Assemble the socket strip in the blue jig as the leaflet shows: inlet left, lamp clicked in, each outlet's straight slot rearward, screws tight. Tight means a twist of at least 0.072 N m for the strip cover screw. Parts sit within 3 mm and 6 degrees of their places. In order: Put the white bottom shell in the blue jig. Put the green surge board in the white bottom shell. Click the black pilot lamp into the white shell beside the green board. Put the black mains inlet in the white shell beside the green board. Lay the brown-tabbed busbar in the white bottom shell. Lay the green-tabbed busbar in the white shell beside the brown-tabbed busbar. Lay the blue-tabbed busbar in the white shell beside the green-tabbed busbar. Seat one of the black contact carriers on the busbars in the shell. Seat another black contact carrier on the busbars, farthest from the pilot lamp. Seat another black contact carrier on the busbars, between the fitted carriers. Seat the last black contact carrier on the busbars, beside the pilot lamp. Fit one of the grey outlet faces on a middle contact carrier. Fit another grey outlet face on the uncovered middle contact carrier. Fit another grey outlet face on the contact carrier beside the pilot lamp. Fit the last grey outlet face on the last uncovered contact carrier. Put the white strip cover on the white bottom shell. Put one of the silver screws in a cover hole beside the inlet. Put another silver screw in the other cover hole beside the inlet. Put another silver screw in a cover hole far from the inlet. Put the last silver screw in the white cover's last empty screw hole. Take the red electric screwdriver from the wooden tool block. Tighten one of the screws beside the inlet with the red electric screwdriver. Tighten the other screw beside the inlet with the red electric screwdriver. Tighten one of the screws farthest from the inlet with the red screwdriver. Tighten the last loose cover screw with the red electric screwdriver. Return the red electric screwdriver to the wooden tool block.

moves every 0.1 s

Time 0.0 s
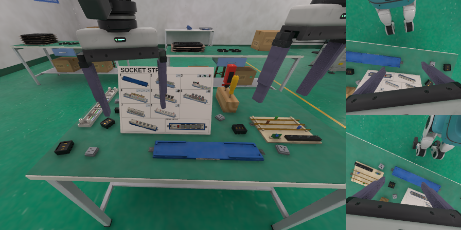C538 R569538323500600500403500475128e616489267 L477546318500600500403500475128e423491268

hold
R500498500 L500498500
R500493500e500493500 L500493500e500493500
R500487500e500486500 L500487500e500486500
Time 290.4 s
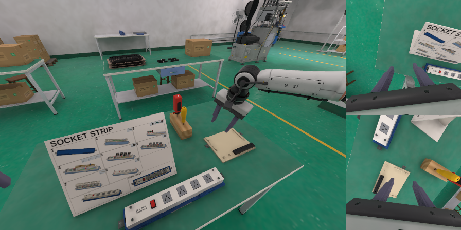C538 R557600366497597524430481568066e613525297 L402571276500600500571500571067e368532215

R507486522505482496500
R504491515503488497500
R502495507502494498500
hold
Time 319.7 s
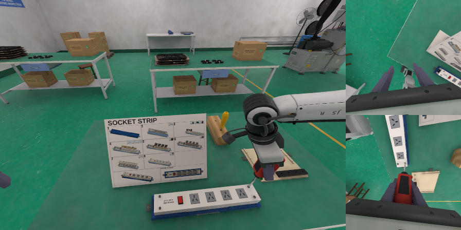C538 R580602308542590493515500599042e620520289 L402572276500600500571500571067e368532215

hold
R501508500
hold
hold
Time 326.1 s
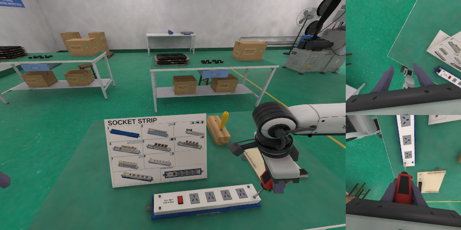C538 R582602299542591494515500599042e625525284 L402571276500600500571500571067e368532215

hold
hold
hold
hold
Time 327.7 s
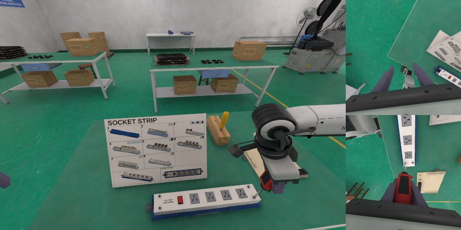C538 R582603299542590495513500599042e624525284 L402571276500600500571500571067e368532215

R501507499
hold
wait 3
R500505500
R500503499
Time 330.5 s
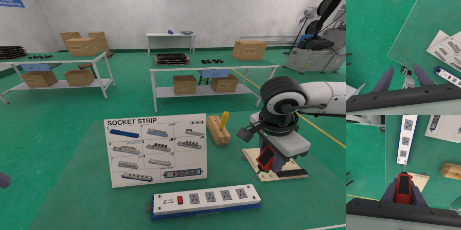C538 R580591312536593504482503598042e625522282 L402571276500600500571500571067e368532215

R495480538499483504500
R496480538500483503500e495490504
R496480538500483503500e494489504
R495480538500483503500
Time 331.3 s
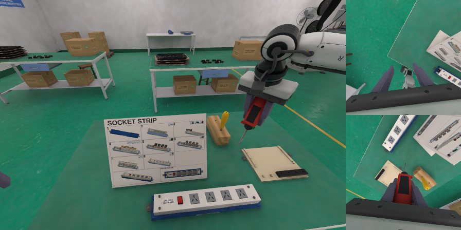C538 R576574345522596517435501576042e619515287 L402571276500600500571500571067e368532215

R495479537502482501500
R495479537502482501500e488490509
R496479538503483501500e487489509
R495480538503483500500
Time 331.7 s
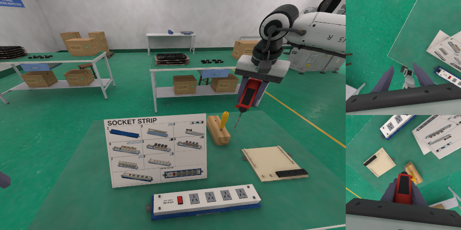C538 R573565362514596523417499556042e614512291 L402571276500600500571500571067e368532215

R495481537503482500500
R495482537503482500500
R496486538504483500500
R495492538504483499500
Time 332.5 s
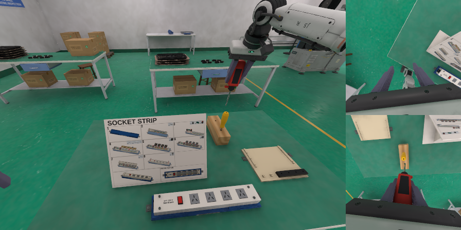C538 R569558393500594535401497510042e599512303 L402571276500600500571500571067e368532215

R497528527504489498500
R497538521503491499500
R498545515503493499500e500518506
R498547512503494499500e502518504
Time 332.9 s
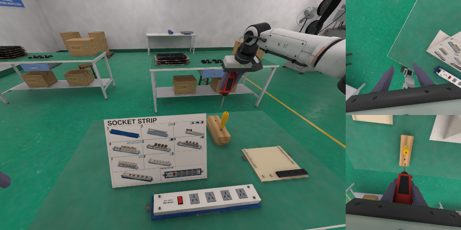C538 R568574404496592540400499492042e595519307 L402571276500600500571500571067e368532215

R498545510502495500500e500519505
R499540508501496500500
R499529505
R499516502501499500500
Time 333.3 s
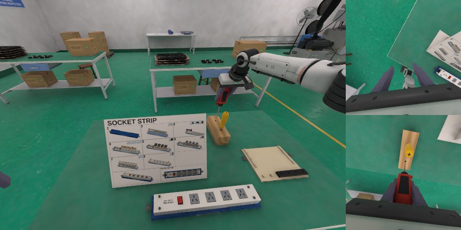C538 R567592408494591541401500486042e594527309 L402571276500600500571500571067e368532215

R499506500
hold
hold
hold
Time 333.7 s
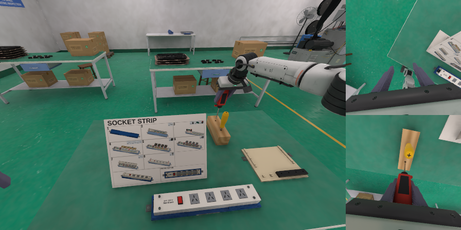C538 R567594408494591542401500486042e595528309 L402571276500600500571500571067e368532215

R500501499
R500503499
R500505500
R501505500
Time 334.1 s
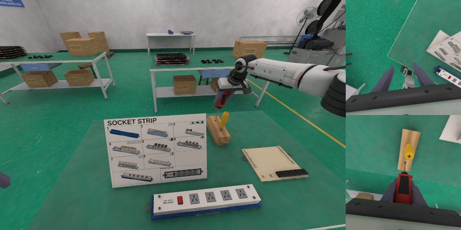C538 R567596408494591542401500486042e595529309 L402571276500600500571500571067e368532215

R500505499
R500505499
R500505500
R500505500
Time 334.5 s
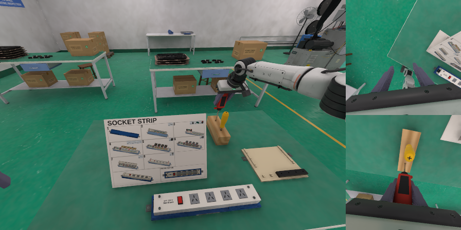C538 R568599408494591542401500486042e595530309 L402571276500600500571500571067e368532215

hold
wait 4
R500498500
hold
hold
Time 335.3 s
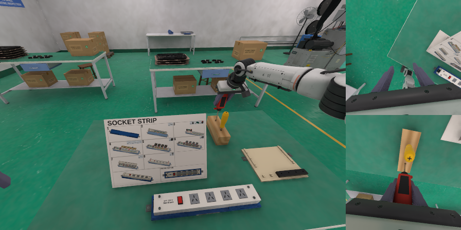C538 R567599408494591542401500486042e595530309 L402571276500600500571500571067e368532215

hold
R499502500
R499506499
R500512499
R501515500
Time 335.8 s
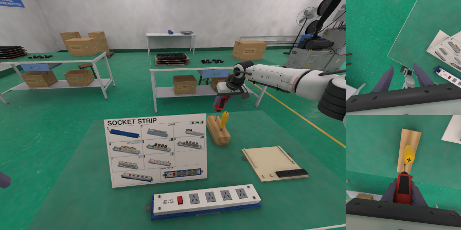C538 R567602408494591542401500486042e595531309 L402571276500600500571500571067e368532215

R500516500
R499515500
R500515500
R500513499
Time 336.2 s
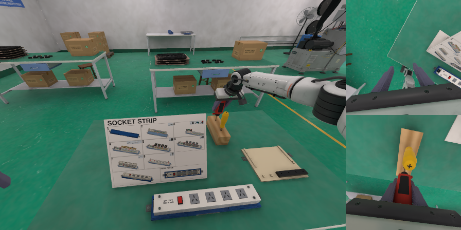C538 R567610408494591542401500486042e594535310 L402571276500600500571500571067e368532215

R500509499
R500505500
R500501500
hold
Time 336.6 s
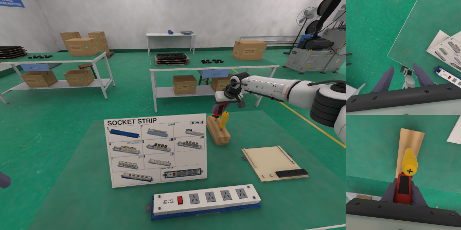C538 R567613408494591542401500486042e594536310 L402571276500600500571500571067e368532215

hold
R500499500500500500520
hold
hold
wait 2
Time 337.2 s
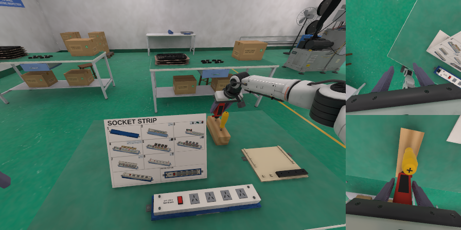C538 R567612409494591542401500486062e594536310 L402571276500600500571500571067e368532215

R501501499
hold
hold
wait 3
R500501500
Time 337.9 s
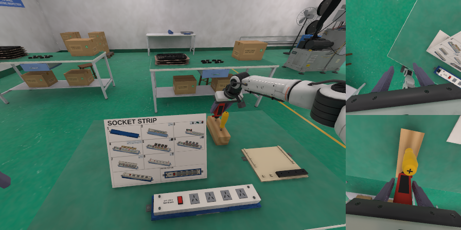C538 R567613408494591542401500486062e594536310 L402571276500600500571500571067e368532215

hold
hold
hold
R500495498
R501489495
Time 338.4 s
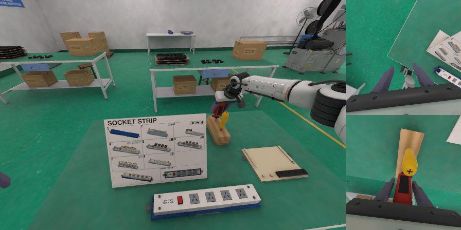C538 R567612408494591542401500486062e594536310 L402571276500600500571500571067e368532215

R502479490
R502472487
R502467485
R502467485
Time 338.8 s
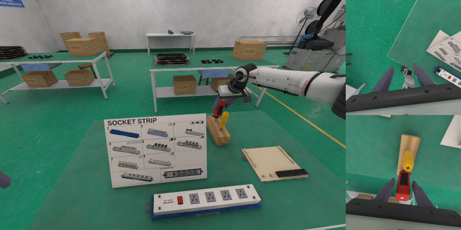C538 R568601403494591542401500486062e601530306 L402571276500600500571500571067e368532215

R502468485e512482490
R502470486
R501477489499500500500
R501486493
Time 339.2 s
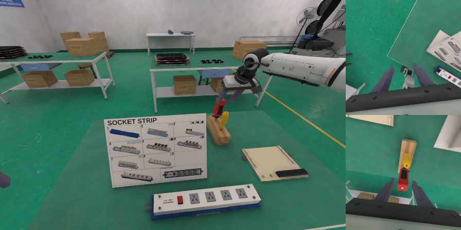C538 R569588397494591542401500486062e606523302 L402571276500600500571500571067e368532215

R500493497
hold
hold
hold
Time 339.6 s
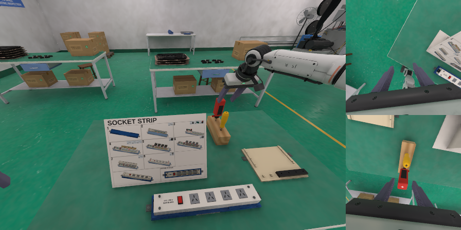C538 R569586396494591541401500486062e607523301 L402571276500600500571500571067e368532215

hold
hold
hold
hold
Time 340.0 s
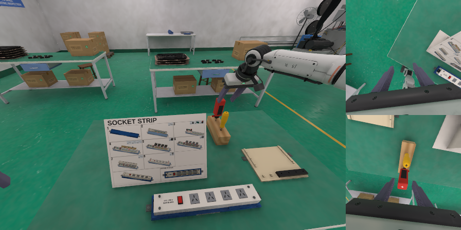C538 R569586396494591541401500486062e607523301 L402571276500600500571500571067e368532215

hold
hold
hold
hold
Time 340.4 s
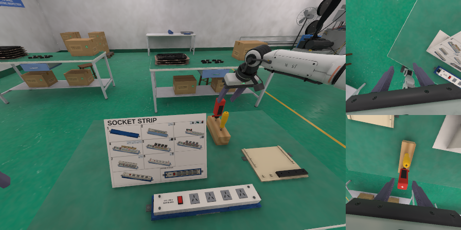C538 R569586396494591541401500486062e607523301 L402571276500600500571500571067e368532215

done
